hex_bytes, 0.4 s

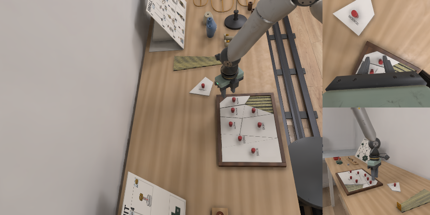R 121 998 786, -2 100 5, 88 -1 47, 38. Base. Camera 1062, -14 80 59, 99 17 0

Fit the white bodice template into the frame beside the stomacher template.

C7464A8497FB78E814A78800800800
